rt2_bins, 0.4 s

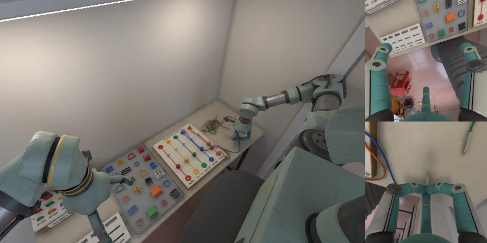R 271 -488 793, 0 0 -100, -33 -94 0, 0, tips 0 -8 134, 7 5 133, -7 4 134. L 405 171 1071, 0 0 -100, 0 -100 0, 142, tips 0 82 147, 71 -41 147, -71 -41 147. Base. Camera 159 149 1537, 43 -54 -73, -78 -62 -1

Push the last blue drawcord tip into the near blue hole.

0 135 160 185 130 124 157 255 128 128 128 127 128 127 128 128 128 128 128 128 128 128 128 0 128 128 128 128 128 128 128 128 128 128 128 128
